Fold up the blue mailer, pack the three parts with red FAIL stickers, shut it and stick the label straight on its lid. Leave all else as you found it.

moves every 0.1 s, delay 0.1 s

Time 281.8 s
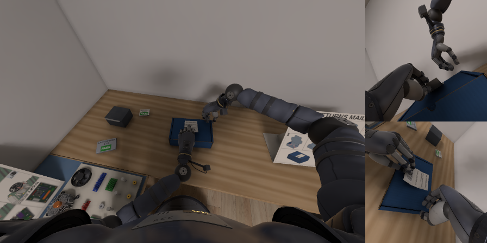C552 R540638357519598491411521541014t515532624i521561625m504561625r488562622l473563610e608576297 L512642341512556582493583445000t515458623i521447625m504447624r488450622l473449609e440635238 E499552

hold
hold
hold
hold
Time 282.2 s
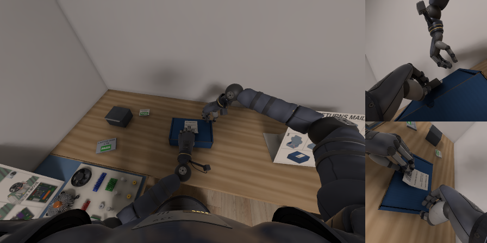C552 R540638357519598491411521541014t515532624i521561625m504561625r488562622l473563610e608576297 L512642341512556582493583445000t515458623i521447625m504447624r488450622l473449609e440635238 E499552

L500499499
hold
hold
hold
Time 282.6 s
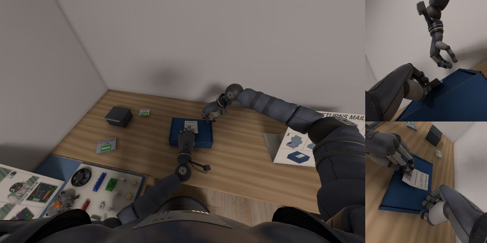C552 R540638357519598491411521541014t515532624i521561625m504561625r488562622l473563610e608576297 L512642340512556582493583445000t515458623i521447625m504447624r488450622l473449609e440635238 E499552

R489500499501500502500
R477501498502500504500
R465502497503500506500
R459502497503500507500
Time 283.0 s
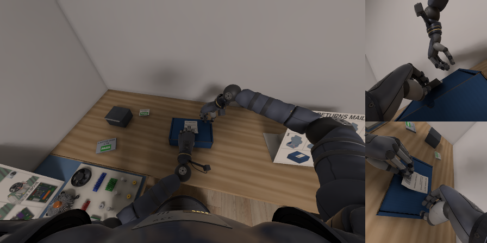C552 R534638357515599493411517542014t515532624i521561625m504561625r488562622l473563610e605578299 L512642340512556582493583445000t515458623i521447625m504447624r488450622l473449609e440635238 E499552

R459504497503500507500
R463505497503500506500e485508507
R474510498502500504500
R486513499501499502500
